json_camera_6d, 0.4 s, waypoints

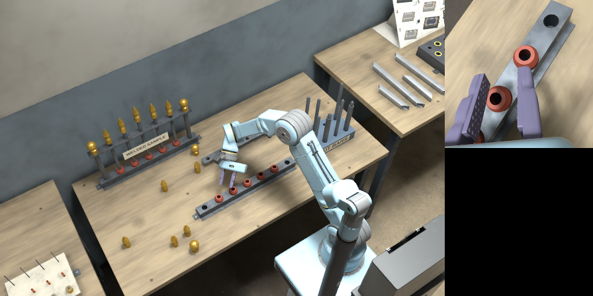R 1 132 1755, -21 98 1, -95 -21 23, 30. Base. Camera 1562, -6 -61 -79
{"arm": {"position": [0.001, 0.132, 1.755], "rotation": [-0.222, -0.042, -0.974, -0.951, -0.210, 0.226], "gripper": 0.030}, "base": [0.000, 0.000, 0.000]}

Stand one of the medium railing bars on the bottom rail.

{"arm": {"position": [0.114, 0.039, 1.744], "rotation": [-0.362, 0.026, -0.932, -0.877, -0.349, 0.331], "gripper": 0.030}, "base": [0.000, 0.000, 0.000]}
